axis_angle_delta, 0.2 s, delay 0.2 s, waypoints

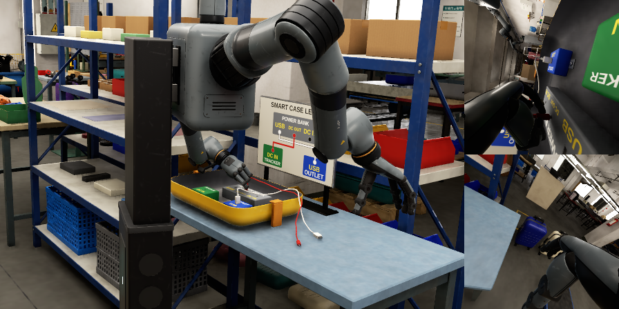R 388 -295 260, 0 0 -100, 100 0 0, 96, tips 17 -13 122, 29 106 123, 6 107 125, -18 107 121. L 360 543 70, 65 -18 -74, -2 97 -25, 0, tips 12 -35 107, 24 -54 111, 6 -45 63, -14 -43 57. Base. Camera -326 -1365 651, 30 93 -22, 95 -30 4

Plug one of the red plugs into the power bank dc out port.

right position: 0.1 0.2 0.0; rotation: -0.97 0.24 -0.05 0.1
left position: -0.2 0.5 -0.9; rotation: 0.74 0.66 0.14 0.4; thumb: 0.8 -2.0 -1.1; index: -0.2 2.3 -1.9; middle: 0.0 0.0 0.1; ring: 0.0 0.0 0.0
base: 0.1 0.0 0.0
